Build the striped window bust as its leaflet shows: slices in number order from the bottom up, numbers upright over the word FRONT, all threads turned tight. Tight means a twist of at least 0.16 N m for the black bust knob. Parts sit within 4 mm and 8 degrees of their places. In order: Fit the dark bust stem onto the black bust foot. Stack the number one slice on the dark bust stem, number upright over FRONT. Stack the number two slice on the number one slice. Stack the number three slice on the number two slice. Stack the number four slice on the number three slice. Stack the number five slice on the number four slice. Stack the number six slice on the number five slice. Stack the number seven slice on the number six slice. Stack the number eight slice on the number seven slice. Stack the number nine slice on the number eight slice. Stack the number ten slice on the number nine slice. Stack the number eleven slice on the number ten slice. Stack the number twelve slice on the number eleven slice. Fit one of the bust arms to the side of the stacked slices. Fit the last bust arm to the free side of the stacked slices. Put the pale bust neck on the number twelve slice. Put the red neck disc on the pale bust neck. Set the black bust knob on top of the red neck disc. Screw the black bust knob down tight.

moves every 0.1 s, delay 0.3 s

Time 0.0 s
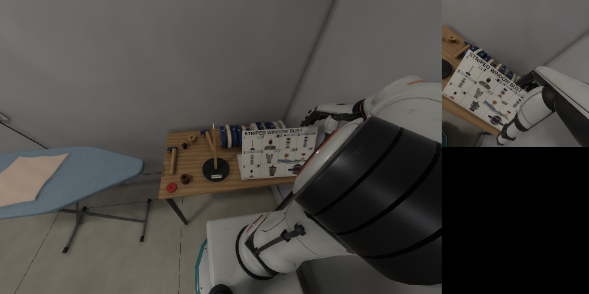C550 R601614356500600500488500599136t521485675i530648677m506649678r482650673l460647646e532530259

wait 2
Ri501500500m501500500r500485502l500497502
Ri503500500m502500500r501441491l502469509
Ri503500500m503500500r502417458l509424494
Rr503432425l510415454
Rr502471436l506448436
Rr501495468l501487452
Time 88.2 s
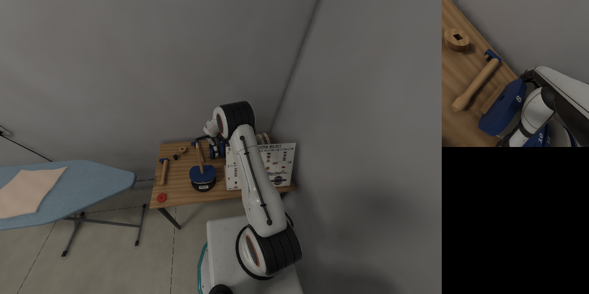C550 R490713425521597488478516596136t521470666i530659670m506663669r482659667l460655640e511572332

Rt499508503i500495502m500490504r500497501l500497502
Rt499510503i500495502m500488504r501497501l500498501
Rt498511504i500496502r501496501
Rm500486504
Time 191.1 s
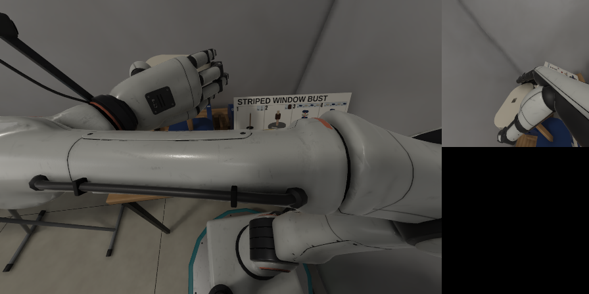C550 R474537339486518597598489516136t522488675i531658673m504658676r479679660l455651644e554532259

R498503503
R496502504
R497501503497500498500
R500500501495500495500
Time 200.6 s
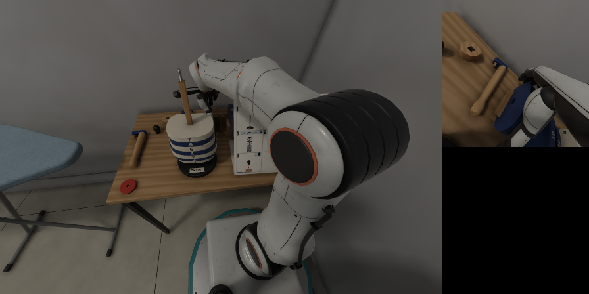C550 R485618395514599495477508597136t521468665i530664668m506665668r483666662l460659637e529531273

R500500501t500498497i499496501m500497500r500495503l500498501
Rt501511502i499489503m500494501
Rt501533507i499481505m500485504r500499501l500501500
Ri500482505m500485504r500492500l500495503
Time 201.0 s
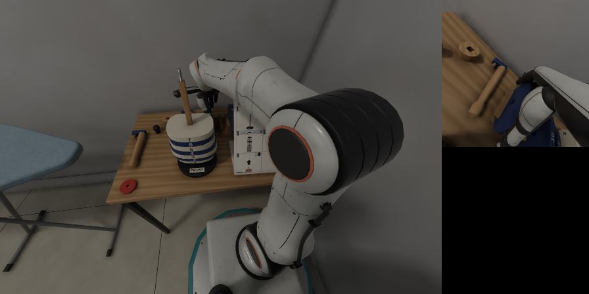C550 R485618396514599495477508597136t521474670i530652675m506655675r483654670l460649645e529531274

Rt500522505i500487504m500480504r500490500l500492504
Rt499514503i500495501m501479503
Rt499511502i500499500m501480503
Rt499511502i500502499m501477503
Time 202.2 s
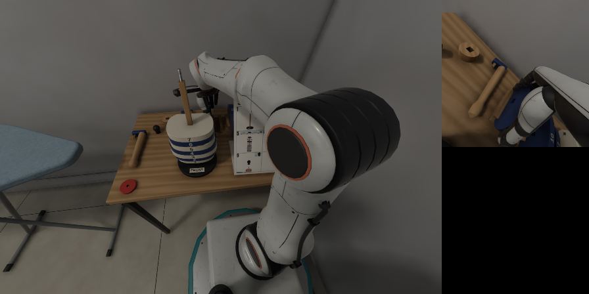C550 R485618396514599494477509597136t522484673i530625683m505658676r482649671l462637651e528532275

Ri500513496r499511495l498507496
Ri500513495r499508497l498507496
Rl497509495
hold
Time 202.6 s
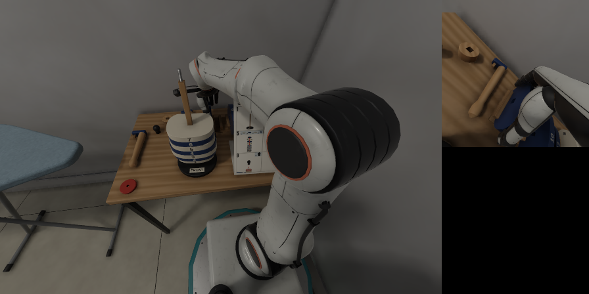C550 R485618396514599494477509597136t522484673i531646678m506657676r480668665l457643648e528532275

hold
R501497499
R501491499
R501487499
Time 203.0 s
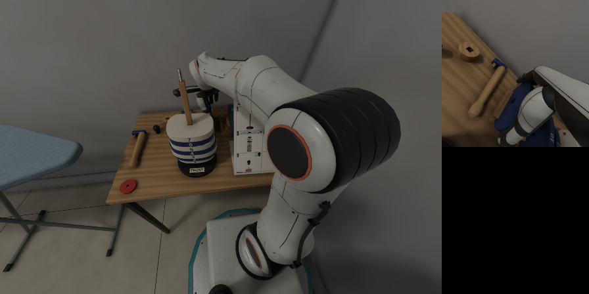C550 R485618396514599494477509597136t522484673i531659673m506657676r479676662l453654641e528532275

R501486500
R500490500
R500494500
hold
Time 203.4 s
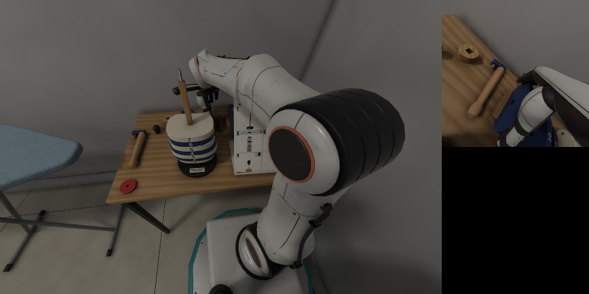C550 R485615396514599495477508597136t522480671i531659673m506653677r479676662l453655641e529531274

hold
R501499499
hold
R501496499
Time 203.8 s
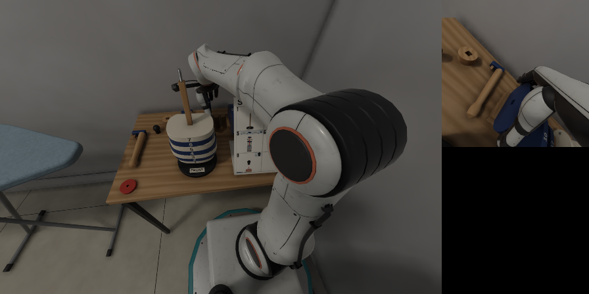C550 R485613396514599495477508597136t522480671i531659673m506653677r479676662l453655641e529531274

R502484499501502501500
R505468499502504502500
R512452498505509506500
R519443495508515510500
R517440492509518512500
R511442490509519512500
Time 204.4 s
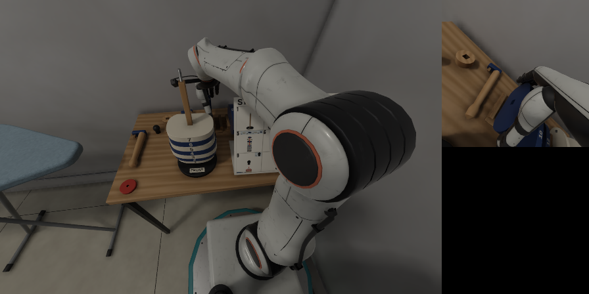C550 R486606396513599496480506598136t522480671i531659673m506653677r479676662l453655641e530531272

R502444487509520512500
R495446484510519511500
R489448481511518510500
R485451479511518510500
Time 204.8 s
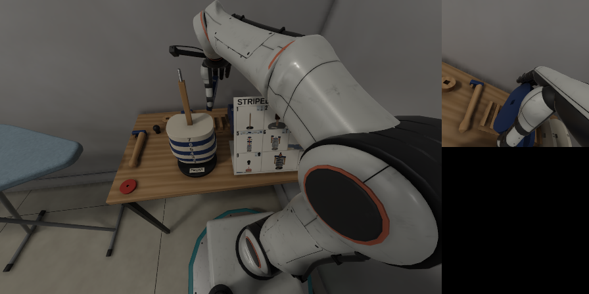C550 R491582394496600508506492599136t522480671i531659673m506653677r479676662l453655641e535530259

R483454477512518510500
R482457476513517510500
R482459475515515510500
R483462474516513510500
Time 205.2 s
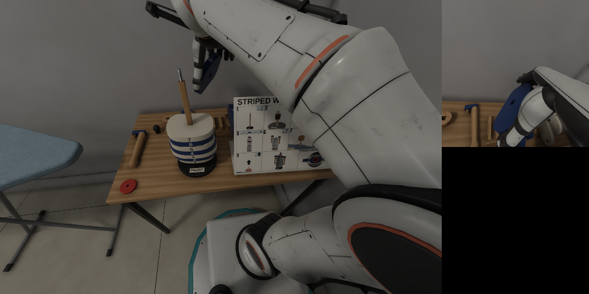C550 R486558387484595528537479590136t522480671i531659673m506653677r479676662l453655641e541531251

R486465472517512510500
R488467471517511511500
R490471470517510512500
R491475469518509513500
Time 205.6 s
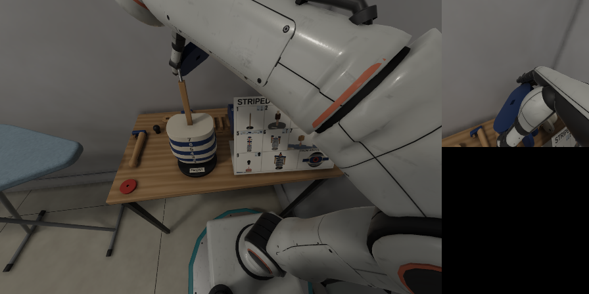C550 R479539378481582555562467571136t521480671i531659673m506653677r479676662l453655641e547532250

R492479467518508513500
R494485466518508514500
R497493465517507515500
R498503465516507516500
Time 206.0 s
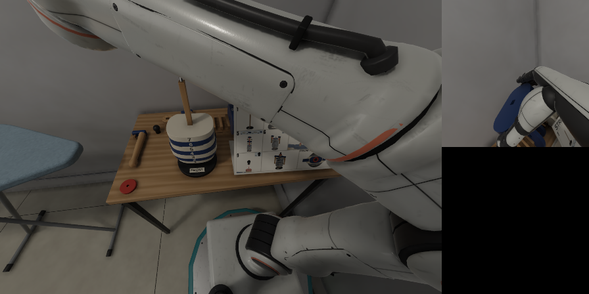C550 R474525365480559578579462548136t521480671i531659673m506653677r479676662l453655641e553533252

R501516464514508517500
R502527467512508517500
R502526475508506514500
R501519485504504508500
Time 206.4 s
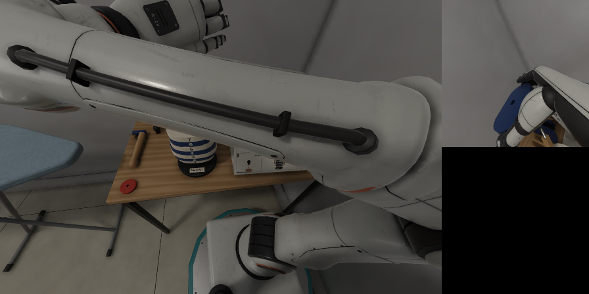C550 R473520351481530593591471528136t521480671i531659673m506653677r479676662l453655641e556533256

R501510493502503504500
R500504497
R500501500
hold
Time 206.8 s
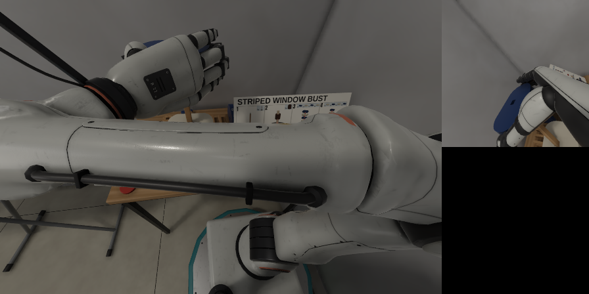C550 R474528339485513598598487517136t521480671i531659673m506653677r479676662l453655641e555533259

hold
hold
hold
hold
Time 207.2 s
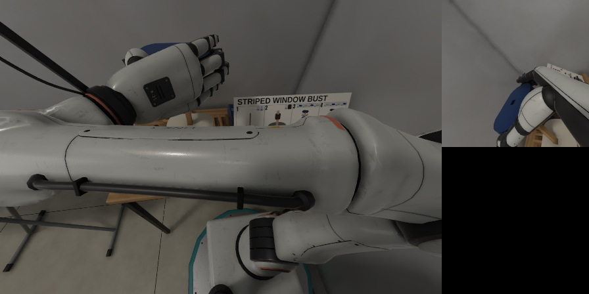C550 R474529339486512598598488515136t521480671i531659673m506653677r479676662l453655641e554532259

R501500500
hold
R501500501
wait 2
R501505499499501500500
R502511498499503500500
R502516499501502501500
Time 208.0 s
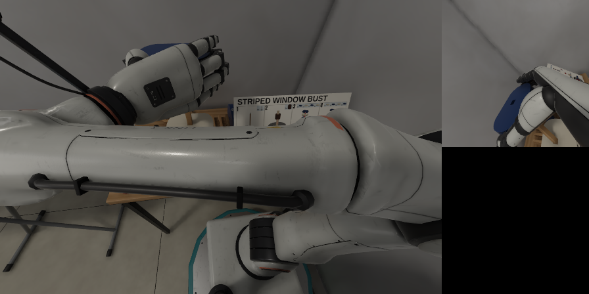C550 R474530339486512598598488515136t521480671i531659673m506653677r479676662l453655641e554532259

R503519499503501503500
R504519498505500506500
R504517498506500507500
R503512499503500505500
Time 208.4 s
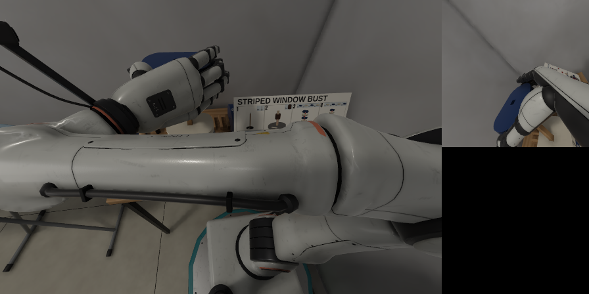C550 R475535338488511599599489513136t521480671i531659673m506653677r479676662l453655641e553532259

R501507500
R498503502
R496502504
R497501503498500497500
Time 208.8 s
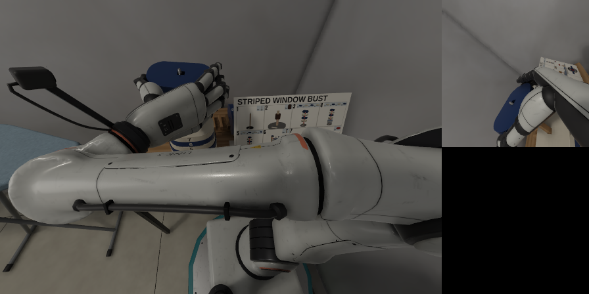C550 R476541338488504599599496512136t521480671i531659673m506653677r479676662l453655641e553532259

R499500501496500495500
R500501500494500494500r500505498l499504497
R501501500494500494500
Rr500504498l499504497
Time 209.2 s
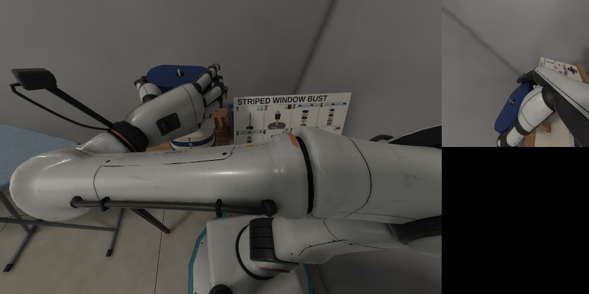C550 R475542339488506599599494512136t521481671i531659673m506654677r479676662l453655641e552532259

Rl499504497
Rl499504497
Rl499504497
R501501500
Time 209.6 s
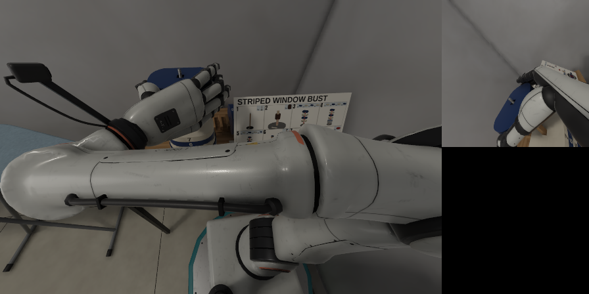C550 R475543338489513598598488513136t521480671i531659673m506654677r479681659l452659638e552532259

R501509500
R501519500
R501532500
R500544500
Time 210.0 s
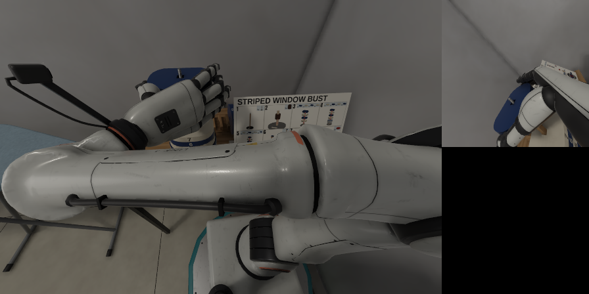C550 R475544338489513598599488513136t521480671i531659673m506653677r479681659l451662635e552532259

R500548500
R501547500
R501538500
R501528500
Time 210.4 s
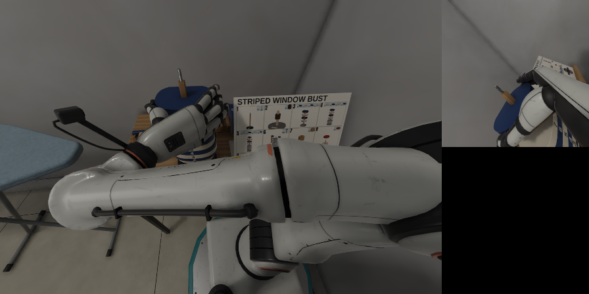C550 R475560338489512599599488513136t521480671i531659673m506654677r479681659l451662635e549531260

R501517500
R500509500
R501503500
hold
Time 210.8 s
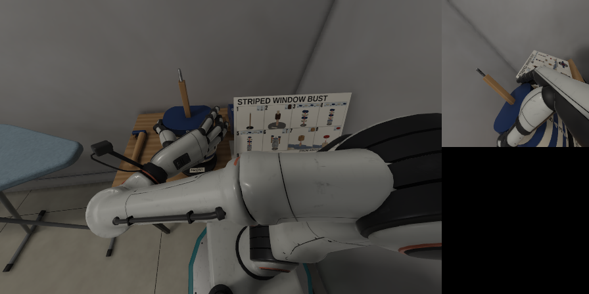C550 R475575338489512599599488512136t520480671i531659673m506654677r479681659l451662635e542531260

hold
Rt500509503m500489502l499503497
Rt500503501m500496501l500501499
Rt500499500m500501500
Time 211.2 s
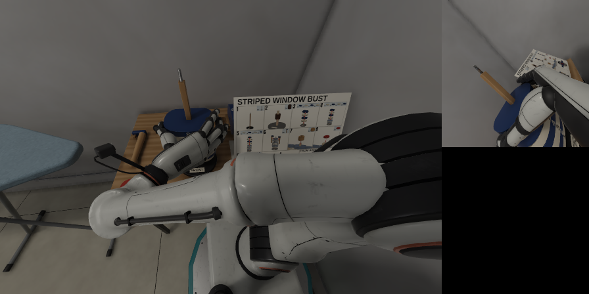C550 R475577338489513599598488513136t521480671i531659673m506654677r479681659l451662635e541530260

Rt500499499i500502499m500501499r500502499
Rt500498499m500502499r500503498l499503497
Rt503497498i500504497m500502498r500503497l499505496
Rt500493496i500507495m500506495r501502496l500507493
Rt500485494i499510491m500513489r502497497l503508492
Rt497484489i499515487m500510490r503495497l504509490
Ri499509490m500510491r502494500l504505494
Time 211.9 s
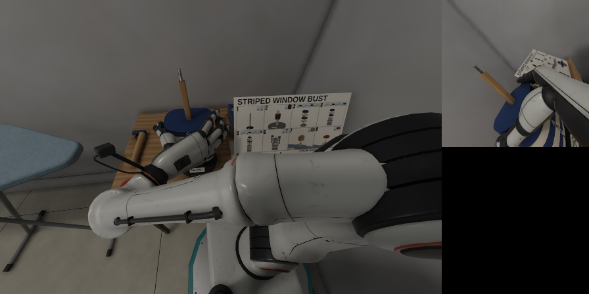C550 R475577338489513599598488513136t523476669i531659673m506657675r479684657l451664634e542531260

Rt499495496i500504495r501495501l503501499
Rt504498500i500500499r501496502l503498503
Rr500497501l503497504
Rr500498501l502497504
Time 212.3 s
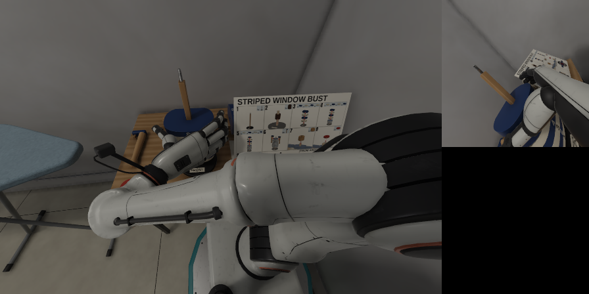C550 R475577338489513599598488513136t518459659i530672661m506671663r482678654l456673624e542531260

R501498499t500501500
R501492494
R501484489499500500500
R499469491496499499500
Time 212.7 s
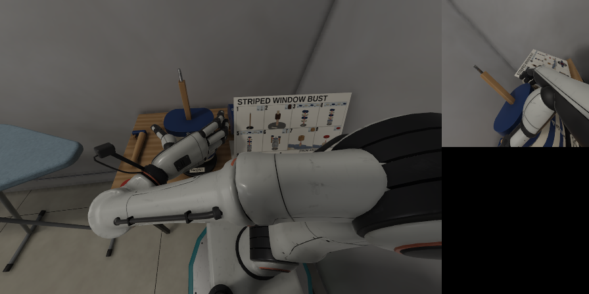C550 R475577338489513599598488513136t521459661i530672660m506673661r482674656l459669628e542531260

R496454499492498497500
R493443511488497495500
R493438523484496493500
R498437531483495492500
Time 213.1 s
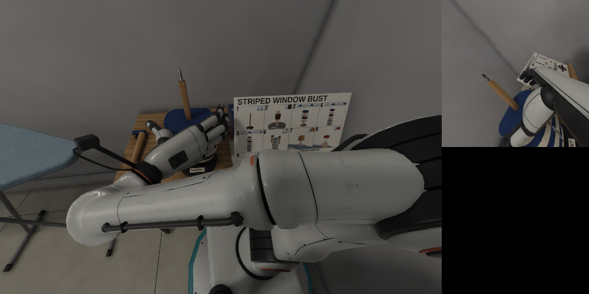C550 R474567335488518598598487514136t521460661i530672660m506673661r482673656l459668629e546531260

R505438536483493490500
R513448540483492489500
R518458544483491487500
R521473547483490486500
